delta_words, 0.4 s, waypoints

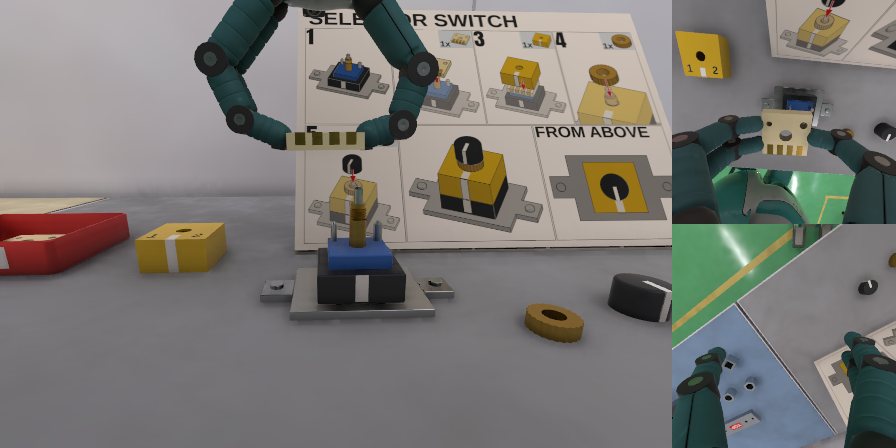R 391 -72 156, 0 100 0, -89 0 45, 126, tips 0 -75 146, 12 74 147, -12 74 147. L -9 4 216, -1 100 0, 100 1 8, 41, tips 0 31 129, 12 -27 131, -12 -27 130. Base. Camera 104, 0 24 97, 100 0 0

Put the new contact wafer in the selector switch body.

R right 0 tipaway 0 L right 23 down 13 near 4 cw 2 tipright 1 close 15t500494498i500505499m500505499 B500500500
